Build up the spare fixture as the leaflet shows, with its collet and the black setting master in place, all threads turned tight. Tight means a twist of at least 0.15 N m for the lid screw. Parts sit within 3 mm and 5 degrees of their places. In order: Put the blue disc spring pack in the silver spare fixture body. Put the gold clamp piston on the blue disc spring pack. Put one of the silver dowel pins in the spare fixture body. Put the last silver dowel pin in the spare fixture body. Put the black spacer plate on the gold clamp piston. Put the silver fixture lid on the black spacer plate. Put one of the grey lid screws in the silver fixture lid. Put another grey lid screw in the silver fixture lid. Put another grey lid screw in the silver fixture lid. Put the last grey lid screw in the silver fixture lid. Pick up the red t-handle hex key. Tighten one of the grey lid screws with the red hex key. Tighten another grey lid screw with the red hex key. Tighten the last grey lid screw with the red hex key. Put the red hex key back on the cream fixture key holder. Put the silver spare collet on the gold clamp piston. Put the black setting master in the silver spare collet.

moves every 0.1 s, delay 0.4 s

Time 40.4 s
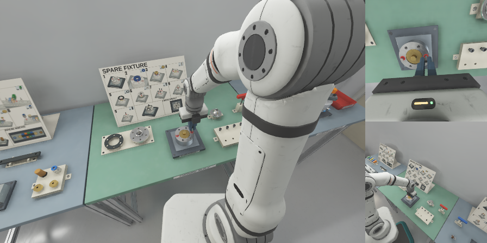C550 R509640356500600500596500530007e527518291

R500500500
R500502500
R500504499
R500505499
R500505500
R500506500
R500506500
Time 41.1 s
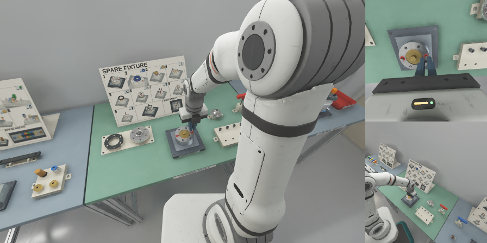C550 R509641356500600500596500530007e527519291

R500506500
R500506500
R500506499
R500504499
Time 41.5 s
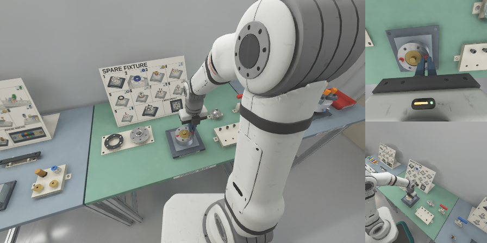C550 R509643356500600500596500530007e527519293

hold
R500501500
hold
hold
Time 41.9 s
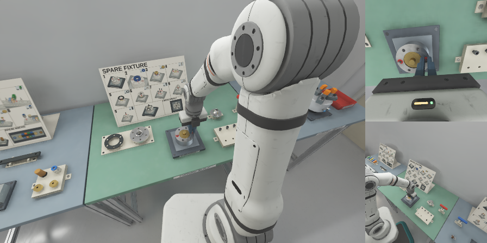C550 R509646356500600500596500530007e526520295

R500501500500500500512
hold
hold
hold
hold
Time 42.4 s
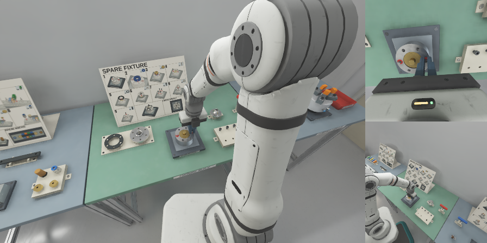C550 R509646356500600500596500530007e526520295

hold
R500493500
R499485500
R492475499
R481472498500498500500
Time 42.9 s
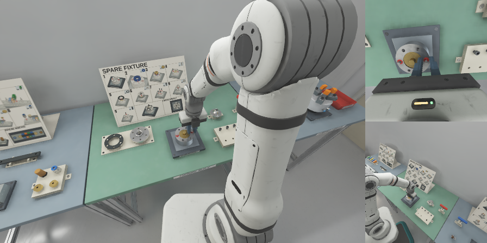C550 R509646356500600500596500530019e526520295

R466478498500497500500
R454489497500496500500
R447498497500495500500
R446503496499494500540
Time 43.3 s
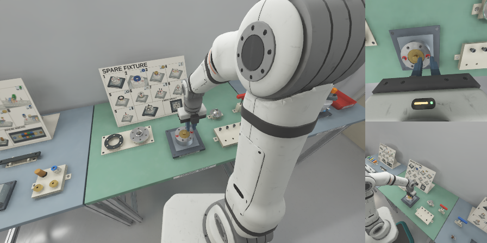C550 R507638355500600500595500530019e527519291

R446505496499494500540
R446505496500494501540
R447505496500493501540
R447505496500493501540
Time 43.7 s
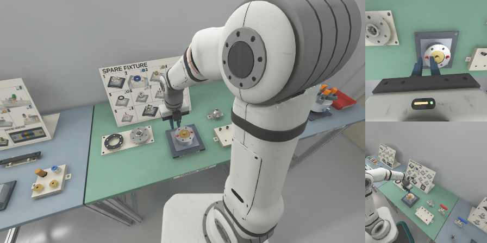C550 R487634354501600500593499536019e522519289

R446505497500493501540
R446505497500493501540
R446505496500494501540
R447506496500494500534
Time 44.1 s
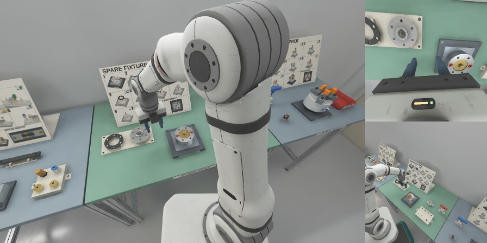C550 R465636353501600500589499545054e512522294

R447506497500495500500
R448507497500495501500
R454511497500496501500
R462514497
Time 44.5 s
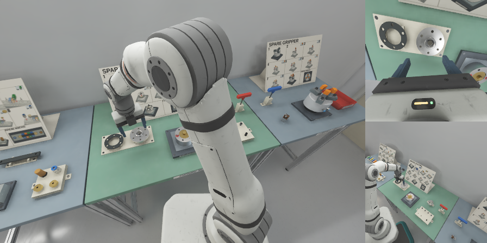C550 R442638352500600500585500553090e499528298

R474518498
R486519499
R495514500
R499508500
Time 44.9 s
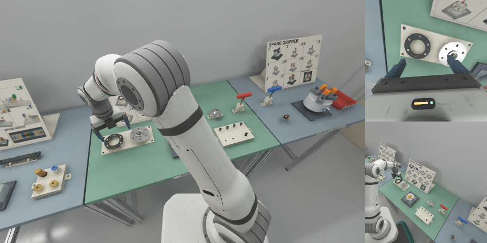C550 R421642350501600500581499559110e486536302

R501504500
hold
R500500500
hold
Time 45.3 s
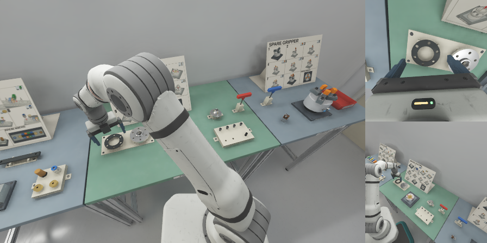C550 R415649350500600500581500559110e479542304

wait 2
R499504501
R498509501
R498513501
R498515501
R499513500
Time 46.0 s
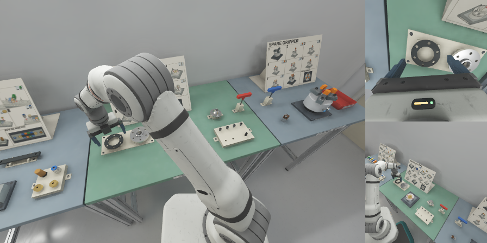C550 R415649350500600500581500559110e479542304

R500509500
R501505500
hold
R500500500
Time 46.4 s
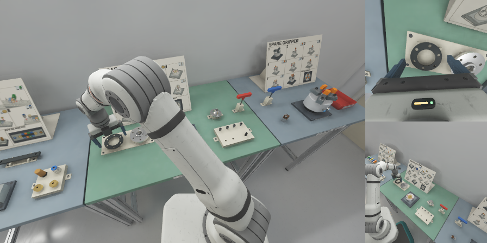C550 R415654351500600500581500559110e477545305

R500499500500500500469
hold
hold
hold
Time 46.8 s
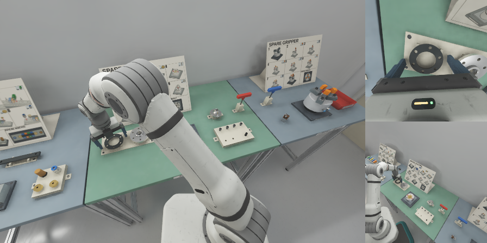C550 R415657351500600500581500559110e476546306

hold
hold
hold
hold
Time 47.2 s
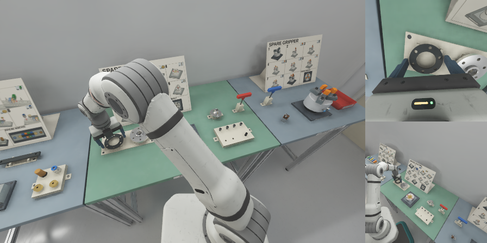C550 R415657351500600500581500559090e476546306

R500492500
R502483500
R510473500500501500500
R520468500500503500500
R533470501500506500500
R545477502500508500500
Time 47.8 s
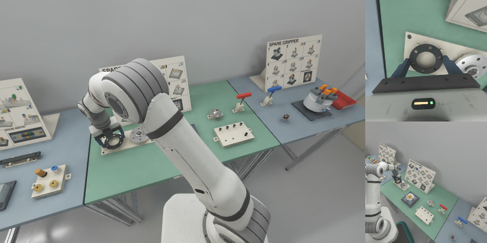C550 R415656351500600500581500559088e476545306

R553484502500509500500
R555489502500510499500
R555492502499511499500
R555493502499511499500
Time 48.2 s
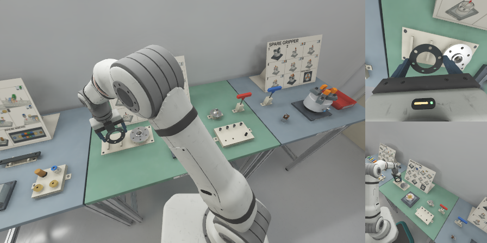C550 R423644351500600500584500555088e485537302

R556492502500511499500
R556492502500511499500
R555492502500510500500
R556493503500510500500
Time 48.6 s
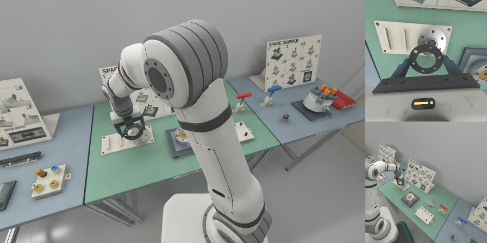C550 R446639352499600500591500542088e500527298

R556493502500509499500
R555494502500508499500
R550500503500506499500
R544508503500504499500
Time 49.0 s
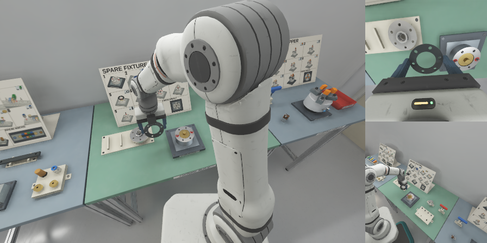C550 R469636352499600500596501527088e513521293

R529516502
R515520501
R506516500
R502510500
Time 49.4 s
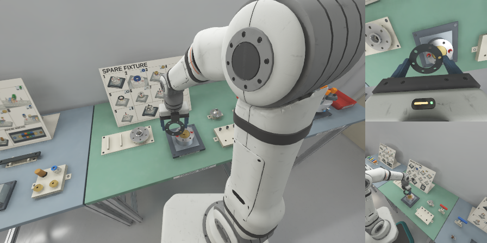C550 R492634353499600500599501515088e524518288

R500504500
hold
hold
hold
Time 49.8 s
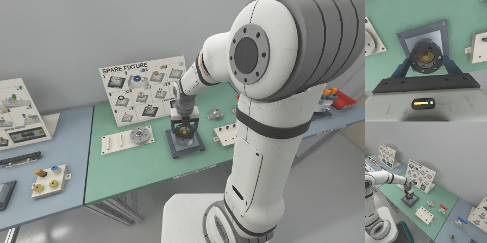C550 R501641353500600499599500514088e525519290

R500500501
R499502501500501500500
R499503501
R500504500
R500504500
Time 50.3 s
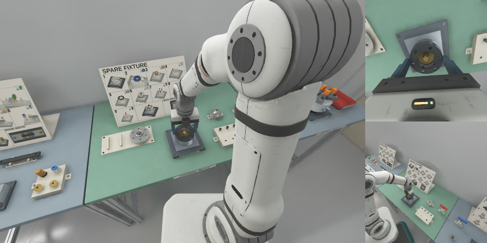C550 R501642353500600500599500514088e524519291

R500505500
R500505500
R500505500
R500504500
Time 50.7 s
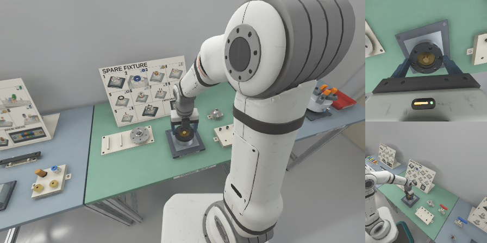C550 R500643353500600500599500513088e524519293

R500505500
R500504500
R500500500
hold
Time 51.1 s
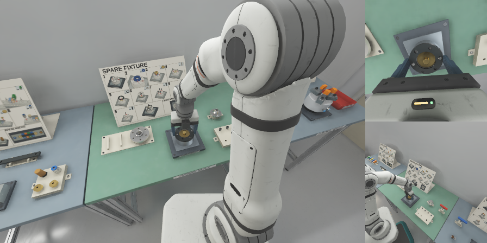C550 R500646353500600500599500513088e523520294

hold
hold
hold
hold
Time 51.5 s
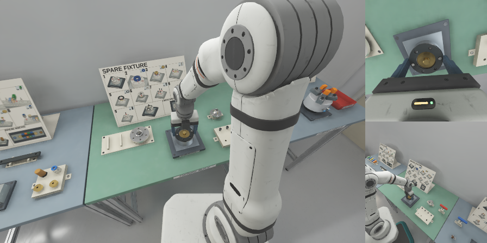C550 R500646353500600500599500513088e523520294

R500500500500500500510
hold
hold
hold
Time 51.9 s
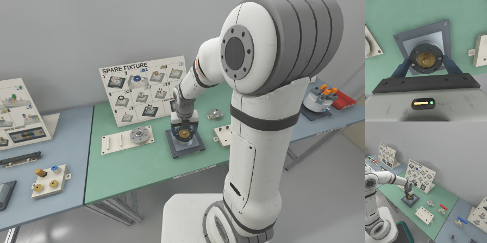C550 R500646353500600500599500513088e523520294

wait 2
R500492500
R498483500
R490474500500497500500
R479472502500492500500
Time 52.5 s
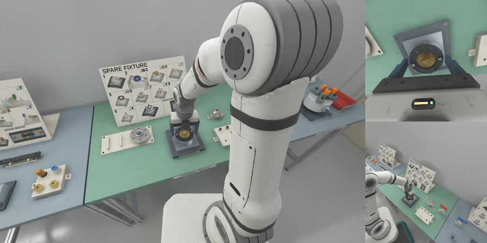C550 R500646353500600500599500513098e523520294

R466480504500487500500
R456490505500483500500
R453498505500482500500
R455502504500481501460
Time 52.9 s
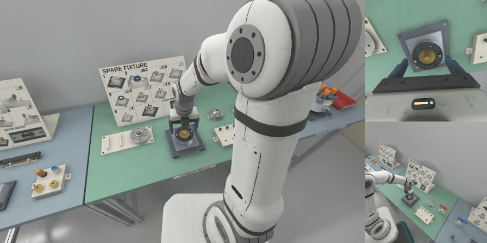C550 R499640354500600500599500515098e524519290

R457504504500481501460
R457505505500481501460
R454506505500481500465
R452506505500482500500
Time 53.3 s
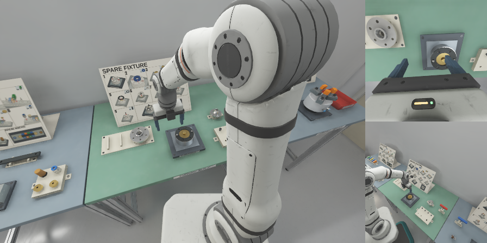C550 R482634356501600500593499537098e519520292

R454510504500485501500
R460514504500490501500
R472518503500495501500
R484520502
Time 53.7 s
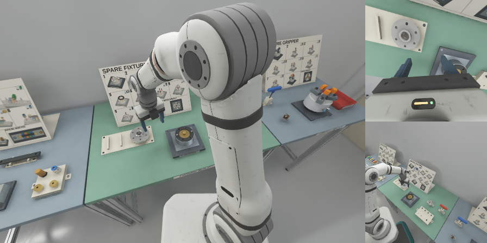C550 R463636358500600500579500561073e509524298

R494516501
R499509500
hold
R500501500
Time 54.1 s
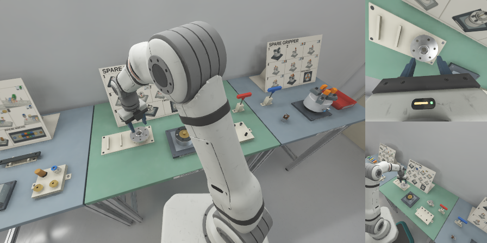C550 R446642359500600500568500573056e498531304

R500500500
hold
R501500500
R500505500
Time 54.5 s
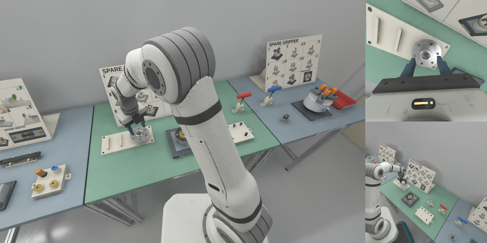C550 R445646360500600500568500573056e495533306

R499510501
R499514501
R499515501
R500513500
R500509499
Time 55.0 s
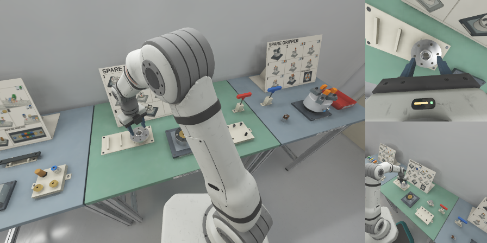C550 R445648360500600500568500573056e495533306

R500504499
hold
hold
R500500500500500500473
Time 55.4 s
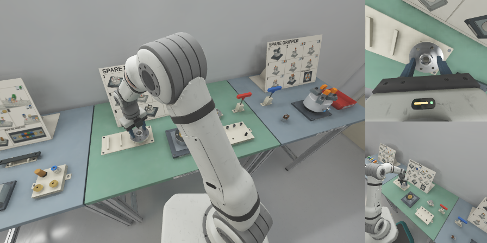C550 R444653360500600500568500573056e493535308

hold
hold
hold
hold
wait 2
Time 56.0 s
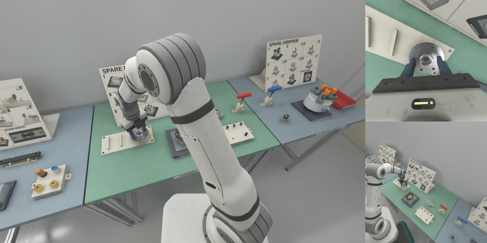C550 R444654360500600500568500573053e493536309

hold
R500500500500500500490
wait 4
R501492500
R502484500
R507472499500503500500
R515465498500506500500
R529465497500509500500
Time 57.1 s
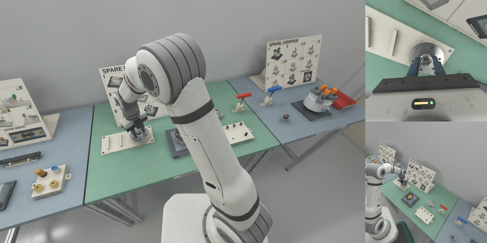C550 R444654360500600500568500573035e493536309

R541470496500512500500
R548478495500514500500
R551483494500516499500
R552486494500517499500
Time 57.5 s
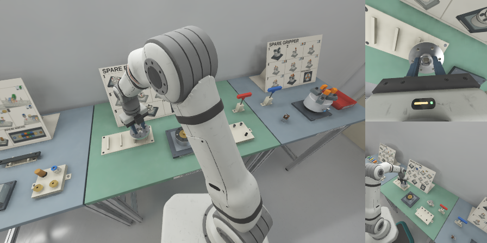C550 R448645359500600500571500570035e498531304

R552487494500516500500
R552488494500515500500
R551490494500513499500
R547497494500509499500
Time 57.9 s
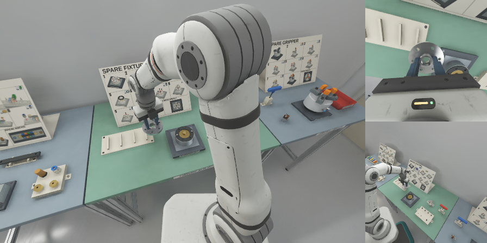C550 R467635357500600500584500555035e511523296

R540505495500506500500
R526513498
R513517499
R504514500500500499500
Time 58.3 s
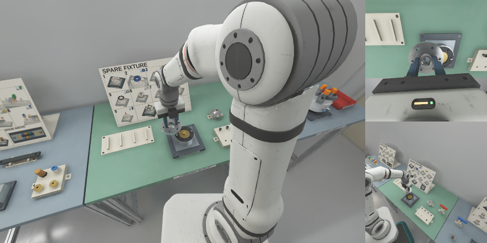C550 R488631355500600500594500535035e523518288

R501507500
R500502499
hold
hold
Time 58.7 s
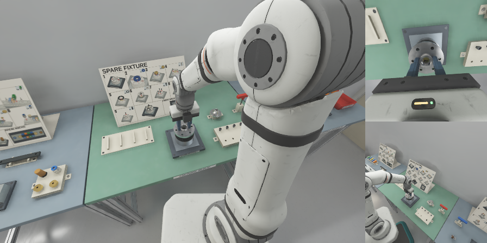C550 R500636353499600500595501530035e526518287

hold
R500499500
R500500501
R500502501500501500500
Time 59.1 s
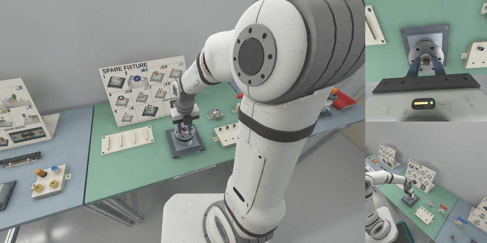C550 R501638353500600500595500530035e525518289

R500502500
R501503499
R500502499
R500503500
R500503500
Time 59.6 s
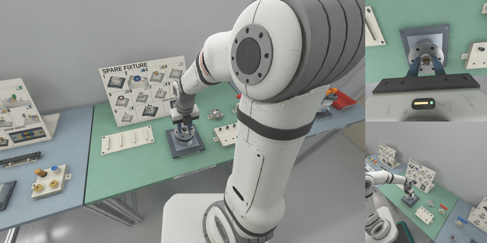C550 R500640353500600500596500529035e525518289

R500503500
R500502500
R500502500
hold
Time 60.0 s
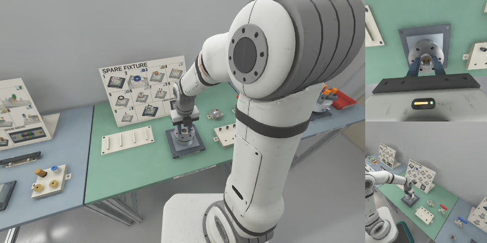C550 R501641353500600500596500529035e525519291

hold
R500498500
hold
hold
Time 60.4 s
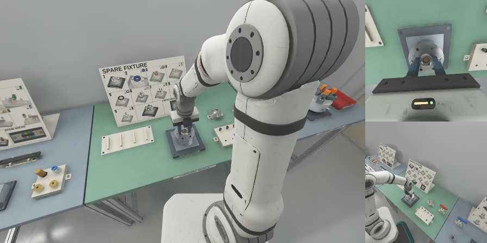C550 R500643353500600500596500529035e524519292

hold
R500500500500500500513
hold
hold
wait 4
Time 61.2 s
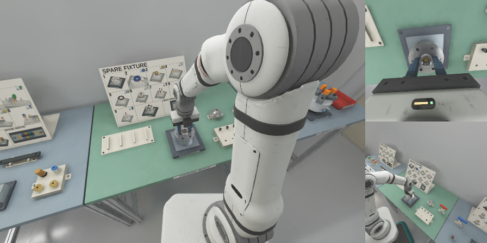C550 R500643353500600500596500529042e524519292

hold
R500493500
R502486500
R509477501
R518473505
R533480509
R545492513
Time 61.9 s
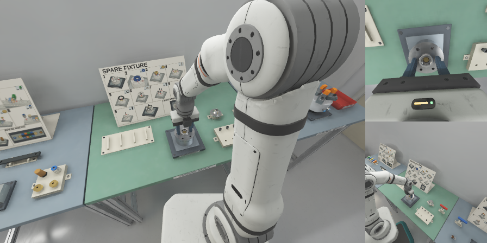C550 R500642353500600500596500529048e524519291

R551501515
R551506515500500500479
R551509515
R550511515
